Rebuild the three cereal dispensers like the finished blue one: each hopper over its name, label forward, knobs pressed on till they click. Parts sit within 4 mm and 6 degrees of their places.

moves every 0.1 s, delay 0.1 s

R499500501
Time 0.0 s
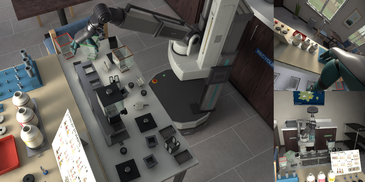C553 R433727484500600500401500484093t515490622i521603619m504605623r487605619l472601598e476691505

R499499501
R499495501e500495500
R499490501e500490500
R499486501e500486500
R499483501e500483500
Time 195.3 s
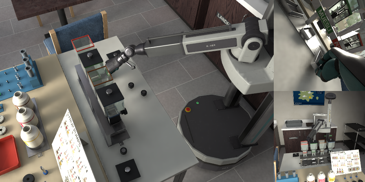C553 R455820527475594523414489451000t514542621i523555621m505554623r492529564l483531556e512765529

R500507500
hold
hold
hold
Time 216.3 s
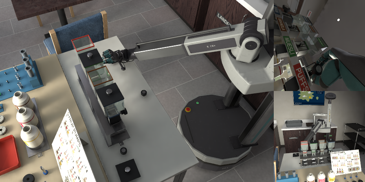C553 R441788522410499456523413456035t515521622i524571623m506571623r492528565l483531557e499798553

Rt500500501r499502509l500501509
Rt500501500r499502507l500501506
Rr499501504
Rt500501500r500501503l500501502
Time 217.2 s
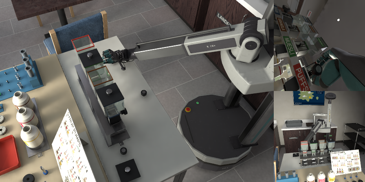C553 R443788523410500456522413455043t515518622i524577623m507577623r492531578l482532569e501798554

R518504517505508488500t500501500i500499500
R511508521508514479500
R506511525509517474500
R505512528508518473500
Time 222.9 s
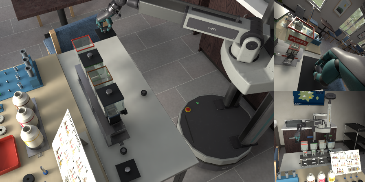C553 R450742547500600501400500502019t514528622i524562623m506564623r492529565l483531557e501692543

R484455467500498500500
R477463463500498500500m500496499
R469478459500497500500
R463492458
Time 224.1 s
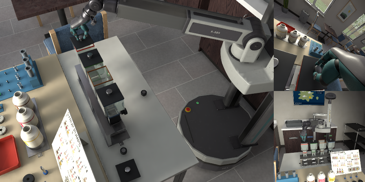C553 R424729513501600502400501496020t515528622i524562623m506564623r492529564l483531557e475683516

hold
hold
hold
R500499501
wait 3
R501504502502502501500
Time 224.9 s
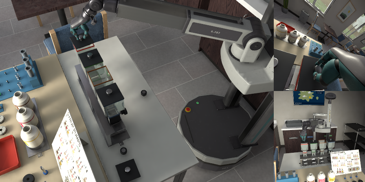C553 R424729513500600502400500496020t515528622i524562623m506564623r492529564l483531557e475682516

R501508502503504501500
R501511501502503501500
R500511501
R500507501500501500500
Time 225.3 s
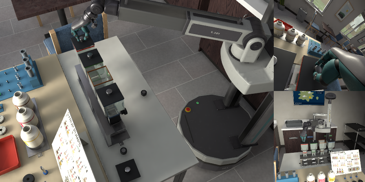C553 R424733514499600505400499500020t515528622i524562623m506564623r492529564l483531557e477687514

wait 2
Rt501509497i499496499m500497498l501500500
Rt500503500i500499500m500499500r500500499l500500501
Rt500499500i500501500m500501500r500500501l500500501
Rr500500501l501500500
Rt500499500i500501500m500501500r500500499l501500500
Rt500499500m500501500r500500499
Rt500497500i500503500m500503500
Rt500496500i500510500m500505500r500500503l500500503
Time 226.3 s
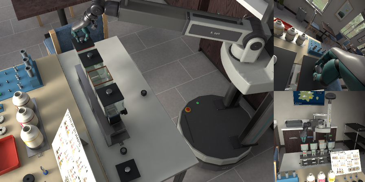C553 R424733514499600504400499501024t514526622i524564623m506566623r492529565l483531557e477687514

Rt501498500i500507500m500504500r499501507l499500509
Rt501500500r499501505l499500506
Ri499500500r500500503l500500506
Ri500499500r500501503l501500505
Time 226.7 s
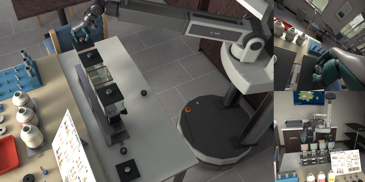C553 R424733514499600504400499501033t515523622i524571623m506571623r492529571l482531563e477687514

Rt500501500i500499500r500501503
Rr500501503
Rr500501503l500501502
Rl500501502
Rl500501502
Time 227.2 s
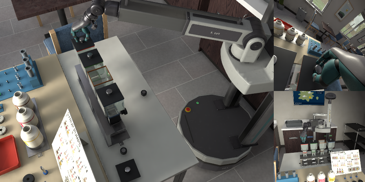C553 R424733514499600504400499501031t515524622i524571623m506571623r492531577l482531568e477687514

R500498500t500499500i500501500l500501502
R500488499t500498500i500502500m500502500
R502476496t500499500i500501500m501500500
R510474483500498500500t500497500i500503500m500503500l500501501
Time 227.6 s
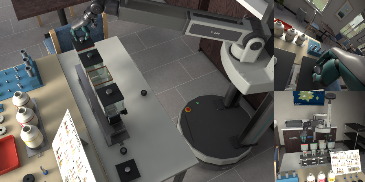C553 R424728513499600504400499501034t515523622i524572623m506572623r492531578l482532570e477682514

R519477469500497500500t500496500i500504500m500504500
R524482457499497500500i500503500
R526485450499496499500
R525489445499496499500
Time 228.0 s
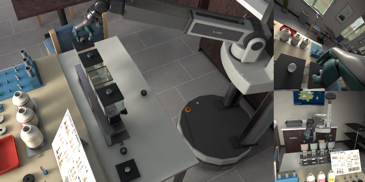C553 R434720496499600504400499496041t515520622i524575623m506576623r492531578l482532570e486675500

R523491444499496500500
R522493443499496500500
R521495443499496499500
R519498442499496499500
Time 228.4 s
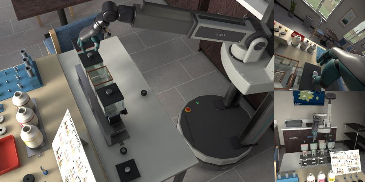C553 R444717472499600503400499490041t515519622i524575623m506576623r492531578l482532570e495673481

R518500441499496499500
R517503441499496500500
R517505442499495500500
R516509442499495499500
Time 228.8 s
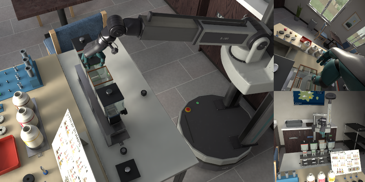C553 R452718446499600503401499484041t515519622i524575623m506576623r492531578l482532570e502674460

R515512442499496499500
R515516443499496500500
R516519445499495500500
R516523447499495499500
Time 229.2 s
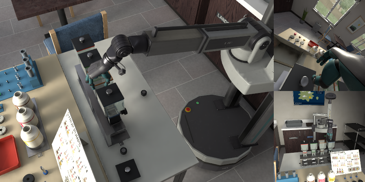C553 R458723424499600502402499479041t515519622i524575623m506576623r492531578l482532570e506678445

R516527449499496499500
R517531452499496500500
R518535455499496500500
R518538458498497500500
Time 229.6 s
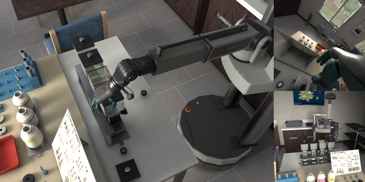C553 R466738399500600502404500472041t515519622i524575623m506576623r492531578l482532570e513691423

R518541460498497500500
R518545464499497500500
R518547467499497500500
R517549471
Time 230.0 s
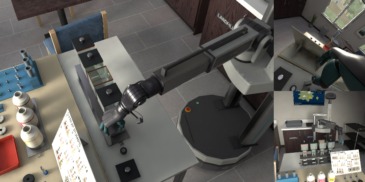C553 R474754385500600501405500468041t515519622i524575623m506576623r492531578l482532570e518703413

R517551474500498499500
R516553478500498499500
R514555481499498500500
R512556484499498500500
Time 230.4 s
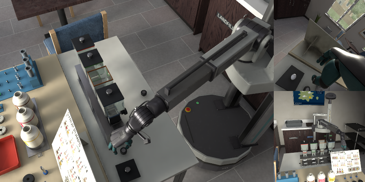C553 R482780372500600500406500465041t515519622i524575623m506576623r492531578l482532570e525727402

R510557487
R508557491
R505553495
R502546498
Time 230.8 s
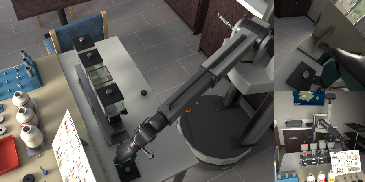C553 R485802368500600500407500464041t515519622i524575623m506576623r492531578l482532570e527743399

R501537499
R500521500
hold
hold
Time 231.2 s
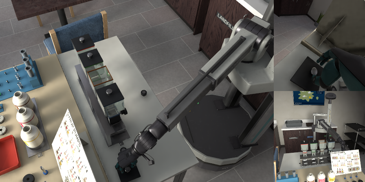C553 R486815368500600500407500464041t515519622i524575623m506576623r492531578l482532570e527757398

R500499501
R500501501
R501506501500499500500
R501512502t500504500i500497500m500497500
R501514502t500505499i500496499m500497499
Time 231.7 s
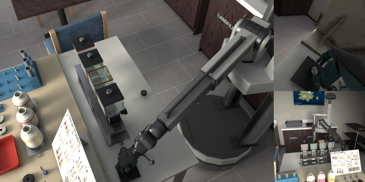C553 R486816368500600500407500463041t515519622i524575623m506576623r492531578l482532570e528760398

R500513501t501511497i499493499m500494498r500499498l501500499
Rt500501500i500499500m500498500r499500500l500500501
R499502501l500500501
hold
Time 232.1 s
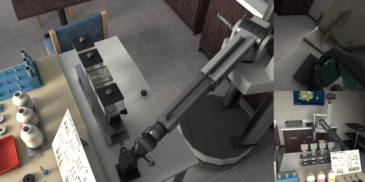C553 R486821368500600500407500463030t515526621i524571623m506571622r491531578l482532570e528763398

R500500501t500502500i500498500m500498500
Rt500505500i500495500m500495500
Rt500505500i500495500m500495500
Rt500504500i500495500m500495500
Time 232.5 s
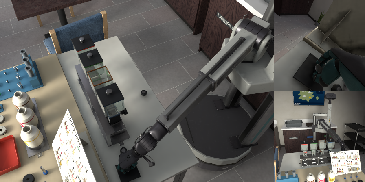C553 R486821368500600500407500463024t515528622i524567623m506567623r491531578l481532570e528763398

Rt500502500m500498500
Rt501516494i499492498m500492497r500499498l501500499
Rt504531485i498484495m499485493r501499496l502499496
Rt505537480i497480493m499481491
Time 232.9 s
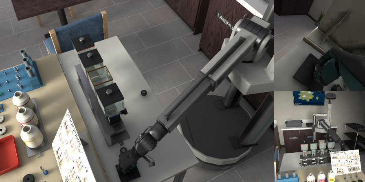C553 R486821368500600500407500463020t515530621i524565623m506565623r491531577l482532570e528763398

Rt505534482i497481494r500499496l502500496
Rt505535482i497480494m500481491r500499496l502500496
Rt504533483i497481494r500499496l501499496
Rt503529486i497483495m499484493r500499496l501499496
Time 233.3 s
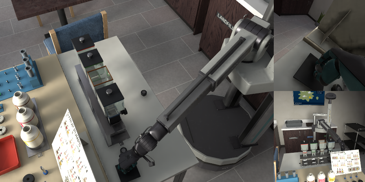C553 R486821368500600500407500463018t515531621i525564623m507565622r492530572l483531563e528763398

Rt503524489i497487496m499487495r500499496l501499496
R499491501t502518494i497491498m499491497r500499496
R499475501t502515495i498492498m500492497r500499496l500500498
R499458502t502513495i498493498m500493497r500499496l500501498
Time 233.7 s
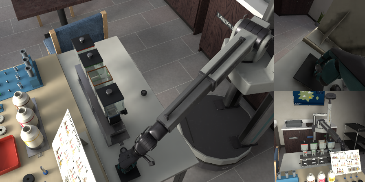C553 R486818368500600500407500463019t515531622i524565623m506565623r492528568l484530559e528762398

R499447503t502512496r500500496
R499442505t502515495i498491498m500492497
R499439507t502524490i498486497m499487495
R498438509t504532485i498482495m499483493r500501498
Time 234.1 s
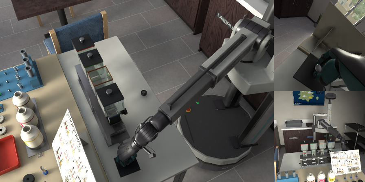C553 R486792370500600500407500463019t515530622i524565623m506565622r492528565l483531557e528738400

R496439511
R495440514500499499500t504531486
R495440517t503528487i497485496m500485494r499500498
R495441520t503526489i497487496m500487495
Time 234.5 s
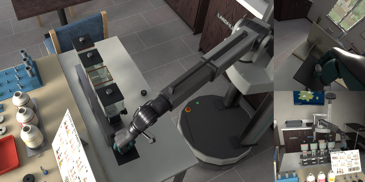C553 R485766375501600500407500463018t515531622i525564623m506564623r492529565l483531557e527715406

R493443523t502522491i497488497m500489496
R492445526t502518493i498490497m500490496
R490446529t502516495i498491498m500492497
R488449533t501514495i499492498
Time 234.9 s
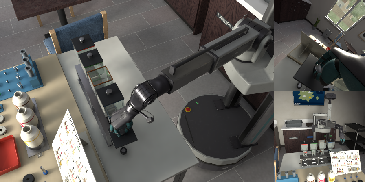C553 R481742386501600500407500463019t515530622i524565623m506565623r492529564l483531557e525695415

R487452537t502516495i499491498
R485456542500499499500t502517494m500491497
R483461546t502519493i498490498m500490496
R480468549t502520493
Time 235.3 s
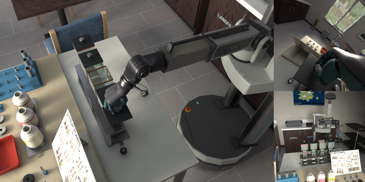C553 R475723403501600500408501462019t515530622i524564623m506565623r492529564l483531557e519678430

R478476552i498489497
R477484554500499500500t502519493
R476491556
R476499557t502518493i498490497
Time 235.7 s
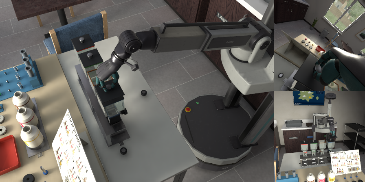C553 R466716426501600499408501461019t515530622i524564623m506565623r492529564l483531557e511672450

R476508557500500500500t502520493
R477516554
R479521551500499499500t503523491i498488497m499488495
R483524542t503524490i498487497
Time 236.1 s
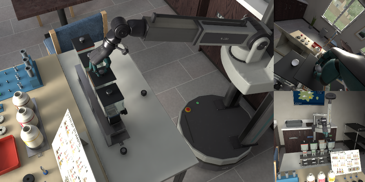C553 R456722449502600499408502460019t515530622i524564623m506565623r492529564l483531557e502677470

R489523528500500500500m500487495
R494517515m500488495
R498507506t503522491
Rt502521492i497488497m499489496
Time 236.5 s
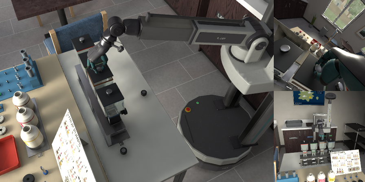C553 R453729457502600499408502460019t515531622i524564623m506565623r492529564l483531557e500683477

R500500500t502520493i498489497
Rt502519493m500490496
Rt502518493i498490497
Rt502517494i498491498m500491497
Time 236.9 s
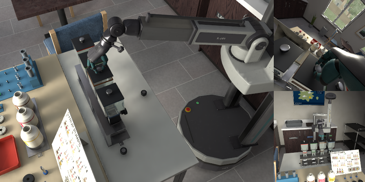C553 R453729457502600499408502460019t515530622i524564623m506565623r492529564l483531557e500683477

R499503499500499501500
R499508498500499502500t502520493i498489498m500490496
R499510499
R499509500t502518493i498490497
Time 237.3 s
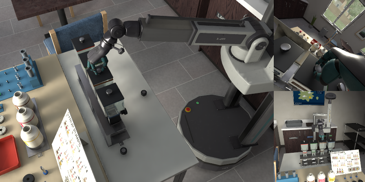C553 R453732456500600499409500459019t515530622i524564623m506565623r492529564l483531557e500686476

R500505501t502516495i499492498m500492497
Rt501514495i499493498m500493497
Rt501515495i499492498m500492497
Rt502517494i498491498m500491497
Rt501513495i499493498m500493497
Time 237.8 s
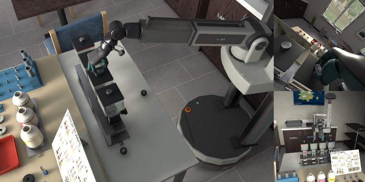C553 R453733456500600499409500459019t515530622i524565623m506565623r492529564l483531557e500687476

Rt500505499i500497500m500498499r500500499l501500500
Rt500499500i500501500m500501500r500500501l500500501
R499500500r499500500l500500501
Rt500499500i500501500m500501500r500500499l500500501
Ri500501500m500501500r500500499l501500500
Rt500497500i500503500m500503500l501500500
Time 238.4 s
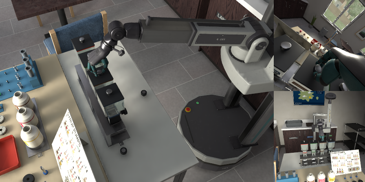C553 R453733456500600499409500459023t515528622i524566623m506567623r492528565l482531557e500687476

Rt500496500i500504500m500504500
Ri500503500m500503500
Rr500501505l500500506
Ri500501499r500501506l500500505
